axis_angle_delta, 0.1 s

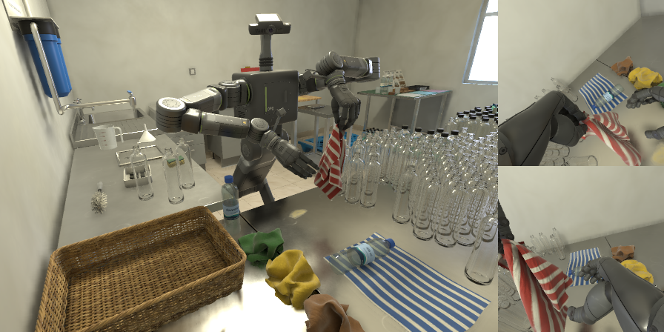R 432 -160 250, 31 72 -63, 92 -39 1, 61, tips 15 9 124, 21 85 125, 4 85 125, -13 85 122, -27 88 109. L 469 -58 373, 0 0 -100, -98 22 0, 0, tips 14 -41 122, 20 -52 126, 3 -50 126, -13 -47 122, -28 -49 109. Base. Camera 1023 -813 604, -77 52 -38, 57 82 -4

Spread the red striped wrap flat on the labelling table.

right position: 0.4 2.2 -0.1; rotation: 0.84 0.05 -0.55 0.9; gripper: 6.2; thumb: 0.0 -0.1 0.0; index: 0.0 0.0 0.0; middle: 0.0 0.0 0.0; ring: 0.0 0.0 0.0; little: 0.0 0.0 0.0
left position: 0.0 0.0 0.0; thumb: 0.5 -2.3 -1.1; index: -0.1 1.9 -0.8; middle: 0.2 1.0 -0.5; ring: 0.0 -0.1 0.0; little: 0.0 -0.1 0.0
base: 0.0 0.0 0.0
